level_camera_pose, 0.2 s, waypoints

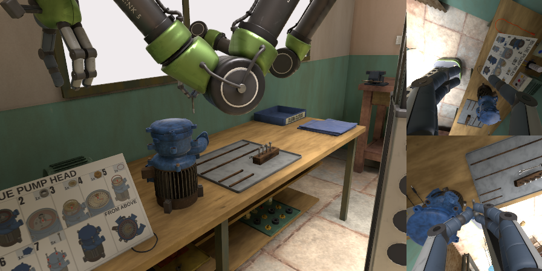R -56 203 1163, 8 100 4, 86 -9 50, 0, tips 0 -10 145, 12 7 146, -12 8 146. L -244 55 528, 0 100 1, -84 0 54, 50, tips 0 34 145, 12 -33 147, -12 -33 146. Base. Camera 592, -1 31 95, 100 4 0
R486551541508600504586491550000t500500500i500500500m500500500 L439514382500600501416500554050t500500500i500500500m500500500 B500500500

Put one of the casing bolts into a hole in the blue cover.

R472549531508600504580491560000t500509496i500492496m500493497
